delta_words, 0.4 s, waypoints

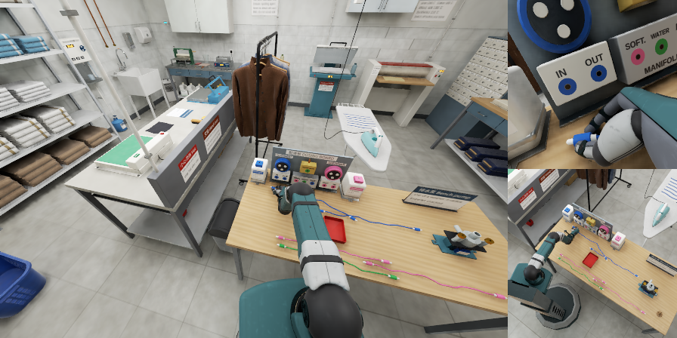R 145 913 761, -55 49 68, 77 0 64, 5, tips 17 32 124, 16 60 126, 7 44 66. Base. Camera 1726, 0 69 72, 100 0 0

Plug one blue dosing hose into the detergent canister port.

R left 1 down 7 near 1 tipaway 0 close 5t498504499i500495498m500500501 B500500500
